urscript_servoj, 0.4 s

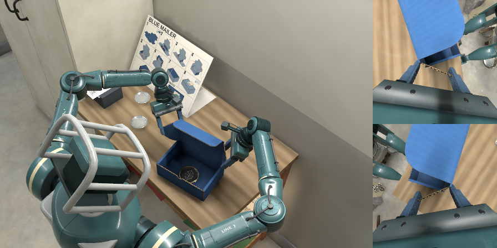R joints 98 34 -93 75 123 -87 98, 509 -122 166, -23 41 -89, 85 53 3, 69. L joints 109 34 -110 80 133 -77 100, 497 115 166, -20 -41 -89, -89 46 -2, 70. Torso joints 302. Base. Camera -239 -522 1340, 51 39 -76, 61 -79 0
servoj([1.7096, 0.5947, -1.6298, 1.3034, 2.1494, -1.5213, 1.7097]) # right
rq_move(94) # right
servoj([1.8970, 0.5999, -1.9162, 1.4034, 2.3268, -1.3431, 1.7496]) # left
rq_move(94) # left
set_torso([0.302])
set_base([0.000, 0.000, 0.0000])

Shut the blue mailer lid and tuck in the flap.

servoj([1.6923, 0.6425, -1.6130, 1.3658, 2.1709, -1.4410, 1.8212]) # right
rq_move(109) # right
servoj([1.8960, 0.6476, -1.9125, 1.4735, 2.3330, -1.2500, 1.8568]) # left
rq_move(111) # left
